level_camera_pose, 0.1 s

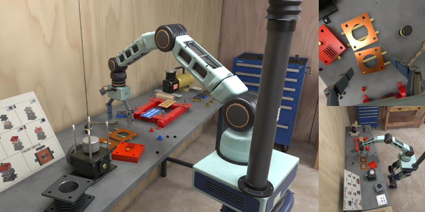R -181 527 1223, 0 100 1, -79 -1 62, 125. Base. Camera 605, 1 34 94, 100 -2 0
R455632556500600501421499562125 B500500500

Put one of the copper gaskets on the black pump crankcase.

R456635556
